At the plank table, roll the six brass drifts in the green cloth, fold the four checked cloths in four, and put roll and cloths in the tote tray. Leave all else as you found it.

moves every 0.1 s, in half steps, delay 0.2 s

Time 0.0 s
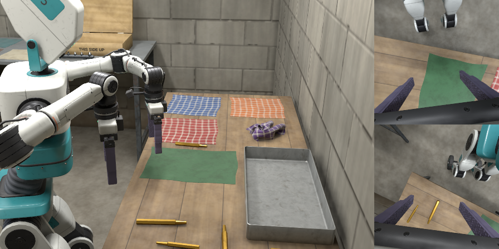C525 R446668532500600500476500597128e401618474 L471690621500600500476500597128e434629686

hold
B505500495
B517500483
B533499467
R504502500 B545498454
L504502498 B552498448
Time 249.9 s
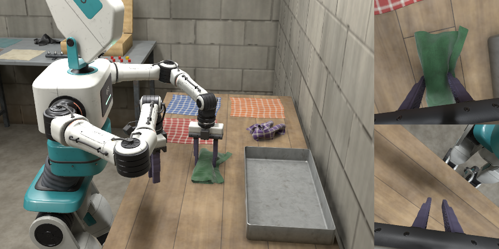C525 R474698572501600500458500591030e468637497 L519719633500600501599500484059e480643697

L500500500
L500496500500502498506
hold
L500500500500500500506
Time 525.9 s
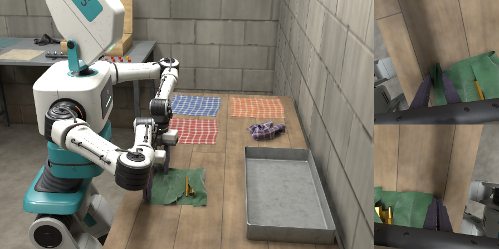C525 R467718573500600500400500510003e468647498 L476720621500600500598500479031e481640695

hold
L500504500500500502497
hold
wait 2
L498504502500502500497
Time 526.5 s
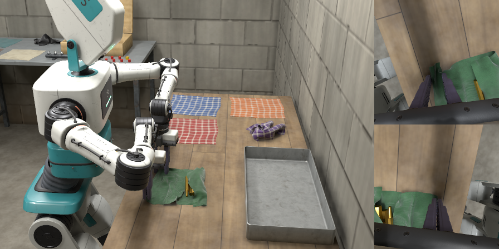C525 R467718573500600500400500510003e468647498 L476720621500600500598500479030e481640695

hold
L498504500500500502497
hold
L498504500500500502497
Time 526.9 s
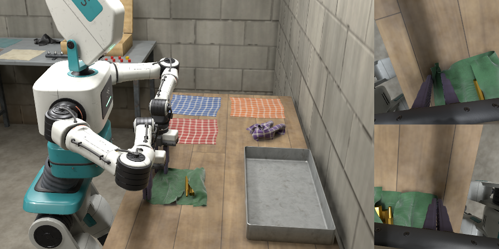C525 R467718573500600500400500510003e468647498 L476720621501600500598499478025e481640695

hold
L498504502500500500497
hold
L496504500500500502497
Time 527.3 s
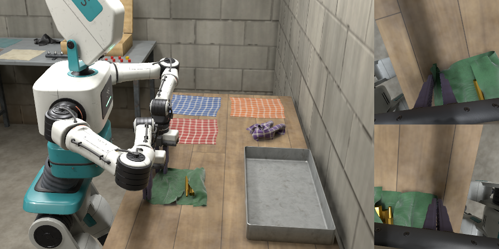C525 R467718573500600500400500510003e468647498 L477720621500600500598500479020e481640695

hold
L498504500500500502497
hold
L498504502500500500497
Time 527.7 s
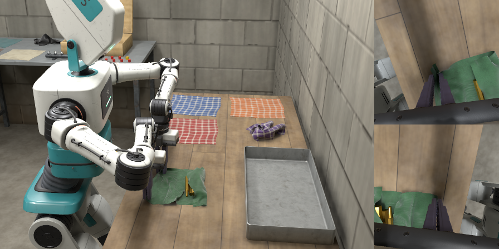C525 R467718573500600500400500510003e468647498 L477720621500600500598500479014e481640695

hold
L498506500500500502497
hold
hold
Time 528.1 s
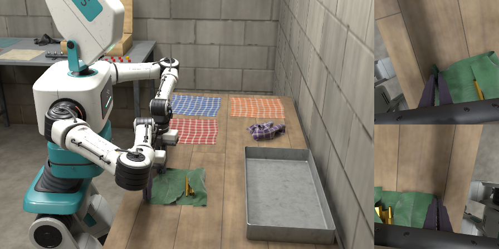C525 R467718573500600500400500510003e468647498 L476720621501600500598499479009e481640695

hold
L498504502
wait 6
L500502500
hold
L500502500500500500495
hold
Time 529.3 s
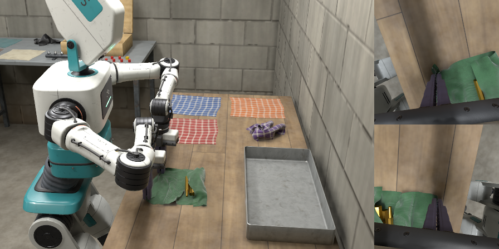C525 R467718573500600500400500510003e468647498 L476720621500600500598500479004e481640695

hold
hold
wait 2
R502492500 L500496500
R506484499500498500500 L502490500
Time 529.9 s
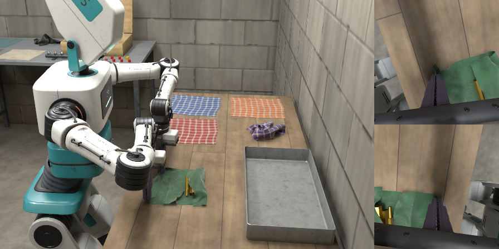C525 R467718573500600500400500510003e468647498 L476720621500600500598500479002e481640695

R508480499 L504484502500498500500
R508476499 L506480501
R508472499 L506476499500496500500
R510470499 L506474499
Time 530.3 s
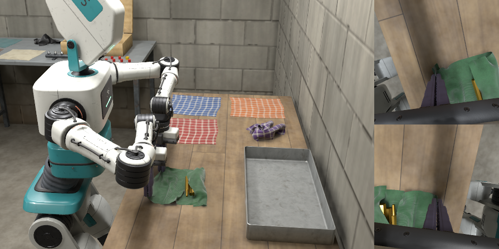C525 R468714573500600500400500509003e468646497 L477718622500600500598500480002e481639696

R514468498500498500500 L508472499500496500500
R516464498 L512470499500496500500
R518464498 L514470500500496502500
R520466500500498502500 L514472498500496504500
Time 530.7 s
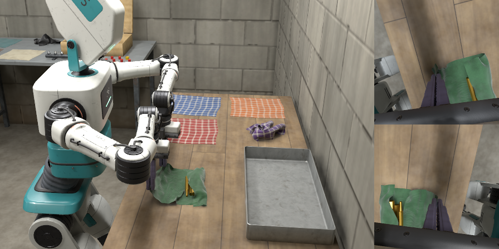C525 R471707573500600500400500508003e468642497 L479712621500600500599500483002e481636696

R524468499500496504500 L518474498500494504500
R526470497501496506500 L520474500500494504500
R526472499501498506500 L520476500500496504500
R528472499498498504500 L522478499500496504500
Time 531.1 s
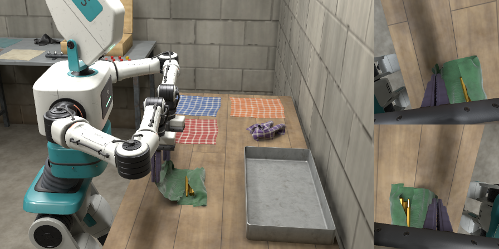C525 R476699572498600501400498506003e468639497 L482705621497600500599503487002e481634696

R530474499498498504500 L524480497500494504500
R532478498500498504500 L526480497501494506500
R534480498500498504500 L526482499503496506500e503486490
R536482498501498506500 L528484499503496506500
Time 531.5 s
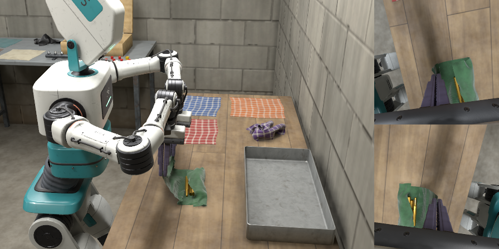C525 R482693572494600501400494504003e469636499 L487701621494600500599506490002e481632695

R536486498501498506500 L526488499501496506500
R534488498501498506500 L526490499501496506500
R532490496500498504500 L524492499500496504500
R530492497500498504500 L522494497500496504500
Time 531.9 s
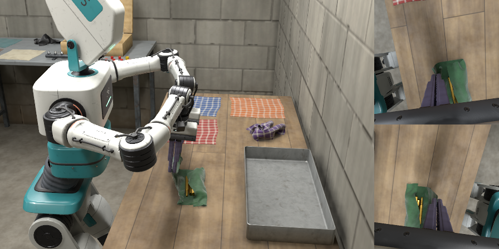C525 R490690571489599501401489503003e471635501 L493697620489599501599511493002e482630693

R526492499500498504500 L520494498500498504500
R524494499500498504500e505492507 L520494500500498504500
R522494499 L518494500500498504500
R520494500500500502500 L514496498500498502500
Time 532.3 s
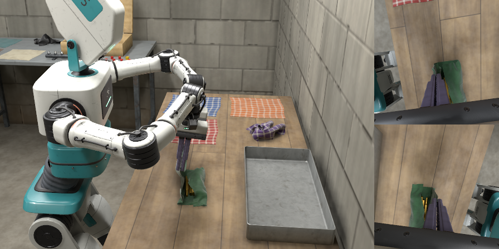C525 R496688571485599502401485501003e473635504 L498696620485599501599515496002e482630690

R518496498500500502500 L512496499502498502500
R516496498500500502500 L512496501502498502500
R510498499 L508498501500498502500
hold
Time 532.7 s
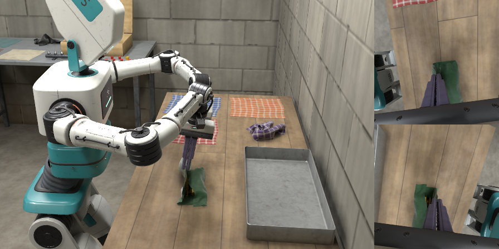C525 R501687571483599502401483501003e474633505 L501694620483599502599517497002e483630688

L500500500
hold
hold
hold
R508498499500498502500 L506498499500500502500
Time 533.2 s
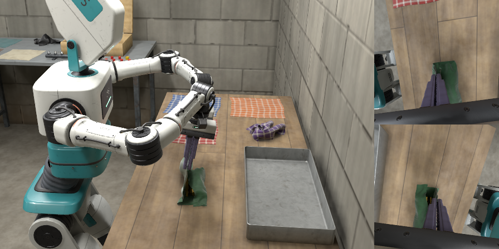C525 R501686571483598502401483501003e475633506 L502694620483598502598517498002e483630687

R516496498 L512496499500500504500
R522496499e505492509 L516494500500498504500
R524496499500500502500e505484511 L518494502500498504500
R526496499500498502500e506480513 L522494499500498504500
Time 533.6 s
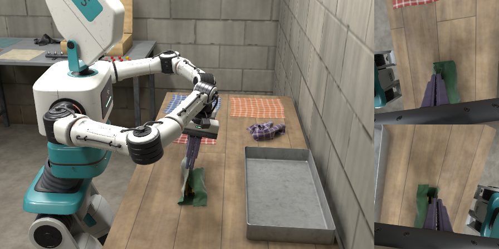C525 R504686570482598502402482500003e475633507 L504694620481598502598519498002e484630686

R528498499500498502500e508486517 L524496499503498506500
R532502498500498502500e508496517 L526500499503500506500
R536506498500498502500 L526502499501500506500
R536510500500500502500 L526506501500498504500
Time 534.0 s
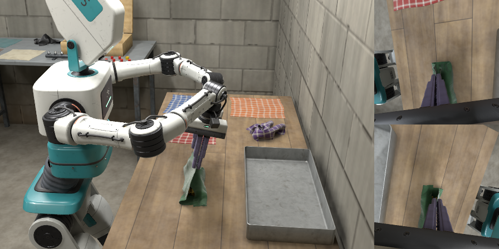C525 R510685570480598502402480499003e477630510 L509692620477597502597523500002e484630682

R534514500500500502500 L528508499500498504500
R534516498500498502500 L526512499500498504500
R532518498500498502500 L524514499500498504500
R532522498 L524514501500500504500
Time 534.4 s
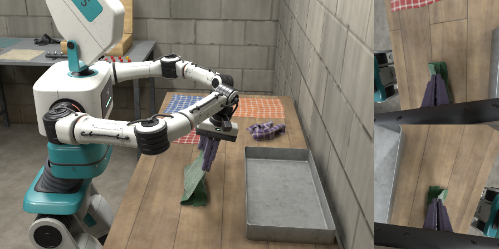C525 R518688570478597502403478498003e479631515 L515694619473596502596527501002e485632677

R530522499500500502500 L524516501502500504500
R528524499 L522520499502500504500
R528526499500498500500 L522522499
R526528499500498500500 L520522500500498502500
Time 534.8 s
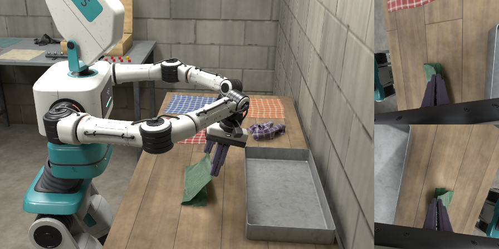C525 R524692570476597502403476497003e482633521 L519697620470595503595530501002e486634670

R522530499500500502500 L518524500
R520532498 L518526500500500502500
R520532500500500502500 L516526500
R518532500 L512526499500500502500
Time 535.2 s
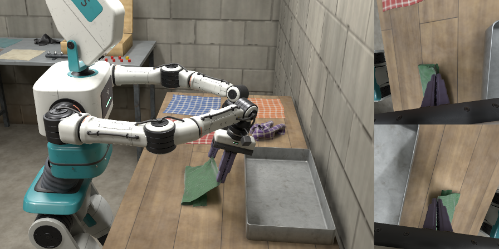C525 R530699570474596503404474497003e484636527 L524703619467595503595533502002e486637663

R514532498 L510526501
R510530499500500500500 L506526499
R508530499 L504524500
R506528499e503506512 L504520502
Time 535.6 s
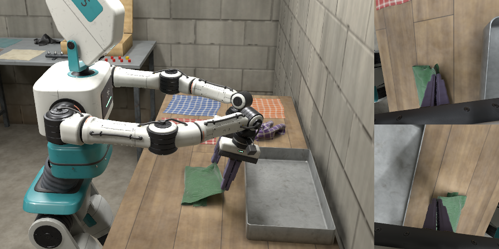C525 R533706569473596503404473496003e485640532 L527708619466594503594534502002e485640656

R504524500 L502520502
R502522500 L498520500
R502524498 L498518498
R502520500 L500514500
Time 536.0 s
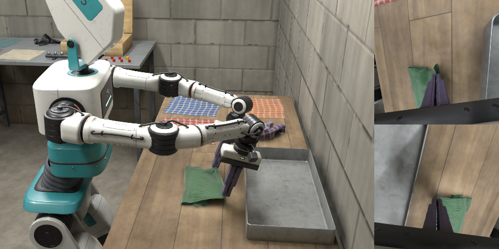C525 R534712569472596503404472496003e485642534 L527713619466594503594534502002e485643654

R500516500 L500512500
R500510500 L500508500
hold
hold
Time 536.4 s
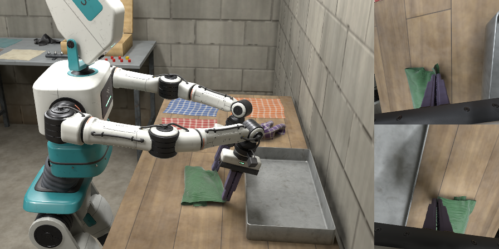C525 R534716569472596503404473497003e485644535 L527716619466594503594534502002e484644653

hold
R500504500500500498500 L500504502
R500510500500500496500 L500510502500500498500
R500512498500500496500 L500512500500500496500
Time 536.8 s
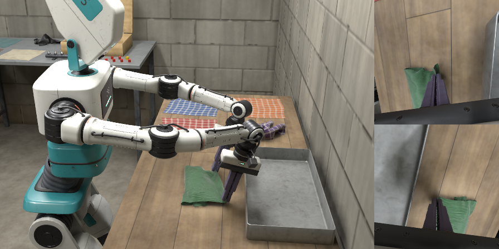C525 R534716569473596503404473496003e485645535 L527716619466594503594534502002e484645653

R500512498500500496500 L498510500500500496500
L498506500
R500502500498500498500 L500502500500500498500
hold
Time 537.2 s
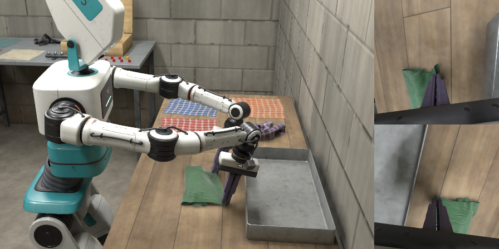C525 R534719569475597503403475496003e485646532 L527719619469595503595531502002e485646657

R500500500500500500500
R502500500500500500512 L502500500500500500514
R506502497499500494500 L506502499499500494500
R508502499499500488500 L510502501501500488500e507488525
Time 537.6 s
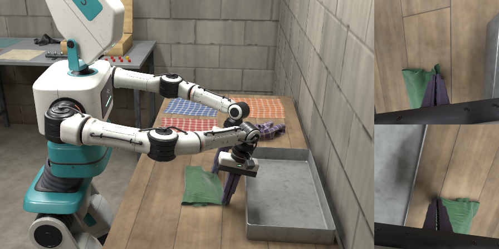C525 R534719570476597502403476497003e485646532 L527719619469595503595530502002e485646658

R510502499498500484500 L514502502500500486500
R514502498498500482500 L516502500498500484500
R514500500500500484500 L518502498498500482500
R514500500500500484500e498488480 L520500500498500482500
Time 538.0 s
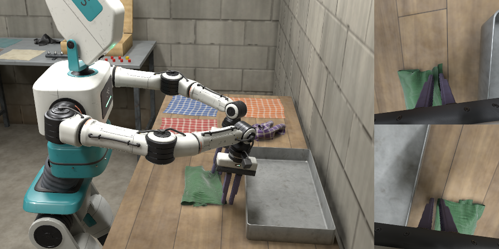C525 R535719569483599501401483497016e484645528 L529719619476597503597523502016e486644663

R514502500498500486500e494490483 L520500500498500482500
R514502500499500488500 L520500500498500484500
R514500502499500488500 L522502499498500484500
R512500501501500488500 L520502500498500486500
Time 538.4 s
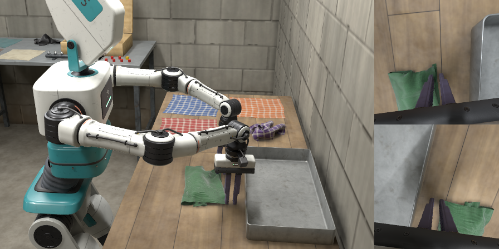C525 R539720569497600500400497497016e482644523 L534719619492600501600508501016e486642670

R508500499501500492500 L512500501499500492500
hold
hold
hold
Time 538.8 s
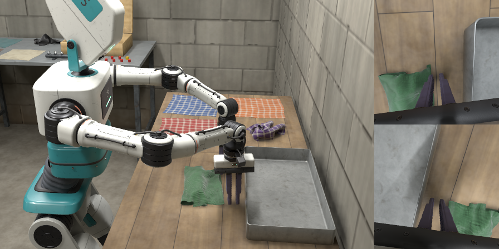C525 R541720569504600500400504497016e482644521 L537720619500600500600500501016e486642673

hold
R498486496502506502500 L498486502496494500500
R493470493506514503500 L499470506494486501500
R489460491509522505500 L495460511492478501500e496476535
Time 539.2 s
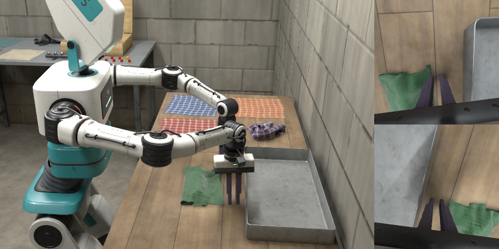C525 R541719569503600501400503498016e482644521 L537719619499600500600501502016e486642673

R485460490511526507500 L491460513490474503500
R483472492511530507500 L493472511491472505500
R485486494507532507500 L493486507493470507500
R487492495505532507500 L491494505495470507500
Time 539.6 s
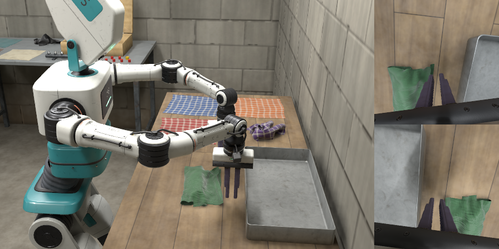C525 R539712567501600506401500512016e480641516 L536712621499600494599502516016e485637680

R487492495507534507500 L491494507495470507500
R483494494507534507500e492496481 L491494507495470509500
R481496496505532507500 L489494507495470509500
R483496496505532505500 L489496505495470507500
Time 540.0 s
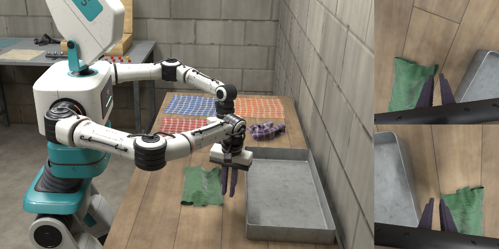C525 R536709566498599512407494537016e478641512 L535709623497599489592507538016e484637684

R483496496507532505500 L487496508495470507500
R483496494507534507500 L487496508495472507500
R481496494507534507500 L489496507495472507500e495494523
R481496496507532507500 L489494507495470509500
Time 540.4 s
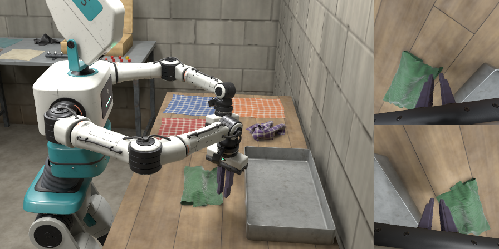C525 R532708565497598518422487561016e475641507 L532708625494598483578515560016e483638689

R483496496505532507500 L489494507495470509500
R483496496505532507500 L487496508495470507500
R483494496507532507500 L487496508495470507500
R481494494507532507500 L487496506495472507500
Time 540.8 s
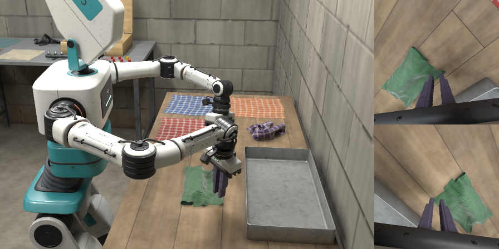C525 R528707564497597522438481576016e472641502 L529707626493597478564521574016e482637694

R483496494507532507500 L489496505495472507500
R483496494505534505500e479492474 L489494507495470507500
R483496494505534505500 L489494507495470509500e489494525
R483494496507532507500 L487494508495470509500
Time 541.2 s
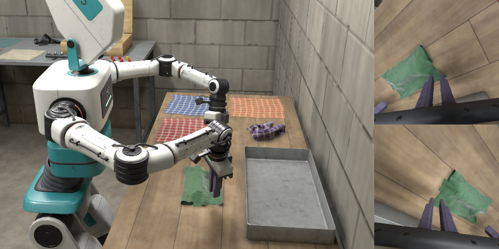C525 R524706563499596528463473589016e467642497 L526706628494596473542527587016e479638700

R483496496507532507500 L487496508497470506500
R481496496507532507500 L487498508495472507500
R483494496507530507500 L489496505495474507500
R490498497502518504500 L494498503496484504500
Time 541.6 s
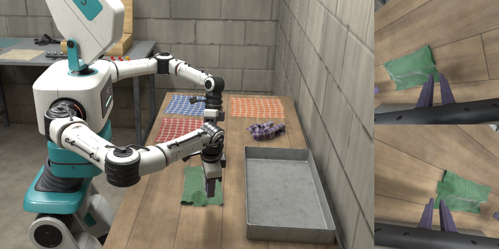C525 R520705562501595532485469594016e463641491 L524705629496595469522532592016e476637706

R498500498500506502500 L498500500500494502500
hold
R500500500
R498502502500500500539 L498500502498500500516
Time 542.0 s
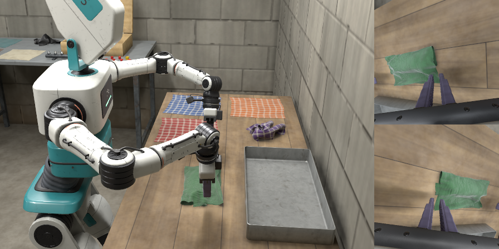C525 R518705561503594534500466594016e460641489 L522705630497594466508534594016e474637709

R497508506494502501500 L492506501486500502500
R495516513488504501500 L484512502472502503500
R496518517486504502500 L480516504468502502500
R496516517486504502500 L480516502468500502500
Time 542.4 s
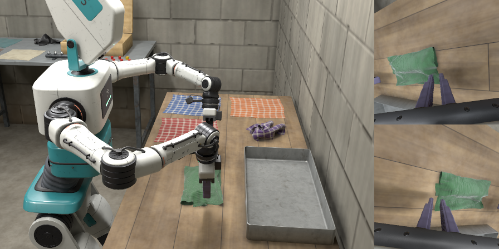C525 R518706562503595531501469595030e460641489 L521705630496591459508541591016e473639711

R494516517486504502500 L482514500468500504500
R494516515486504502500 L482514502468500504500
R495516513486504502500 L482514504470500501500
R496516515488504501500 L484512502472500501500
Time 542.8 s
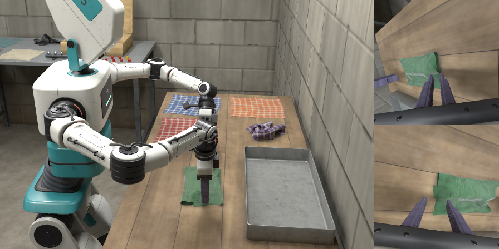C525 R517710566503598521505479598055e465640494 L517709631494579438507562578018e465648720

R495514513490504503500 L486512502476500503500e478524515
R497512510490504503500 L488512503480500502500
R499508506 L492506501486500502500
hold
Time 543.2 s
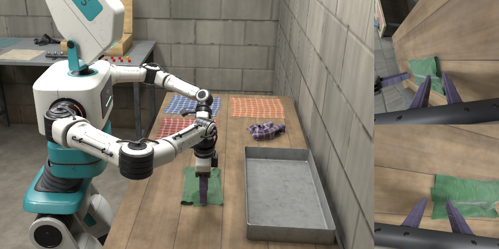C525 R516713569501599512508488599055e470641500 L513712631493565424506576564032e458655725

hold
hold
R500502500 L499504494
R500506500498500500500 L497508488
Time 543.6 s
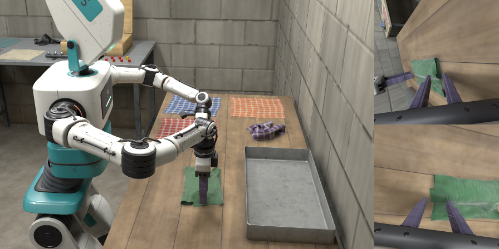C525 R516714569501599510509490599055e471641501 L513712631492561421506579561032e457657726

R500508500 L496510484
R500506500 L498508486
R500506500 L498508486
R500506500498500500500 L496508484
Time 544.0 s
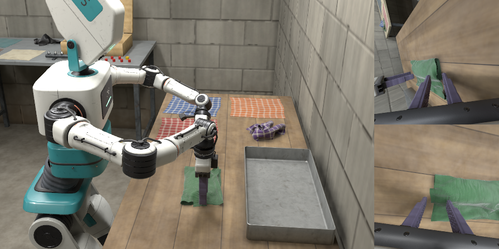C525 R516715569501600509509490599055e472641502 L512714629492561421506579561032e457658725

R500508500 L496506484
R498508500 L498504486
R498508500 L500502484
R500508500 L498500484
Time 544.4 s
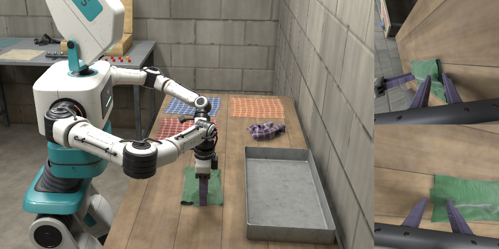C525 R516716569501600509509491599055e472642502 L512715626492561421506579561032e458659724

R500508500 L498498484
R500508500 L498496484
R500510500 L500494484
R500512500 L500496486
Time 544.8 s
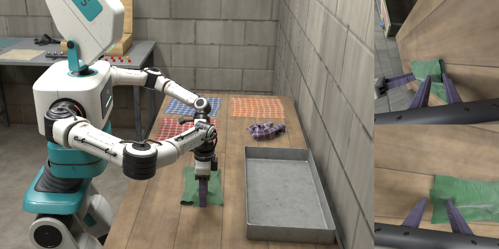C525 R515717569501600509509491599054e472642502 L511715622492561421506579561032e460659722

R500514500 L500498486
L500498486
R500516498
hold
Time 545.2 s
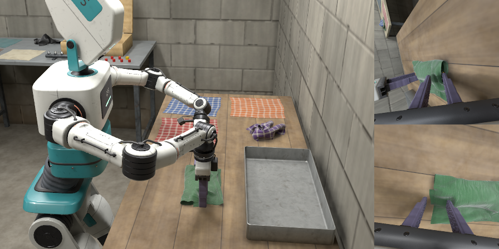C525 R516718569501600510509490599054e472643502 L511714619492561421506579561032e461659721

hold
hold
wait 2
R498514498502500500500
R498514498510500499500
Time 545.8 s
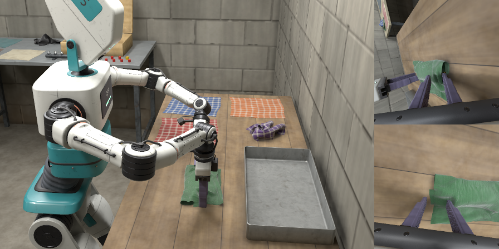C525 R516718569501599510509490599054e472643502 L511714618492561421506579561032e461659721

R498512498512500499500
R500510498512500499500
R500508500514502498500
R498504498514500498500e484502482
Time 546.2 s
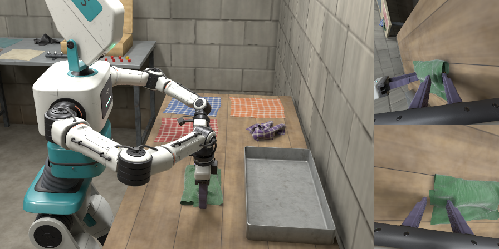C525 R515718569502598519508481598055e469644498 L511714618492561421506579561032e461659721

R500502498508500499500
R500504498502500500503
R500504500500500500503
R500504500500500500503
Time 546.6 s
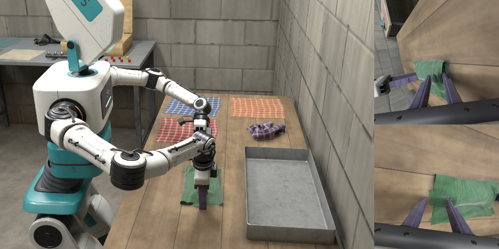C525 R515718569503596527509473596054e465645494 L511714618492561421506579561032e461659721

R500504498500500500503
hold
hold
hold
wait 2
